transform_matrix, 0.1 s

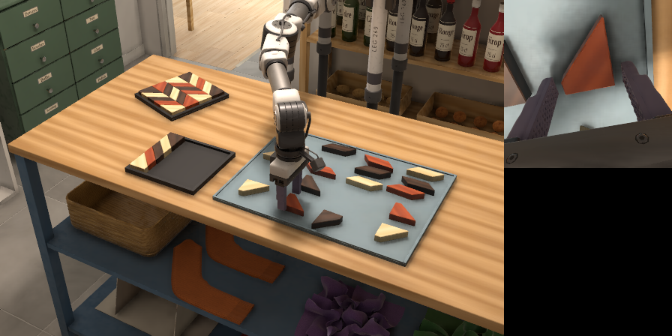R 901 250 34, 0 0 -100, 100 -1 0, 63. Base. Camera 2057 846 1009, -71 -43 -56, -51 86 -2
matrix: 0.008 1.000 -0.003 0.901 1.000 -0.008 0.000 0.250 0.000 -0.003 -1.000 0.034; gripper: 0.063
base: 0.000 0.000 0.000

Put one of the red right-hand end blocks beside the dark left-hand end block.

matrix: 0.007 1.000 -0.003 0.901 1.000 -0.007 0.000 0.250 0.000 -0.003 -1.000 0.034; gripper: 0.038
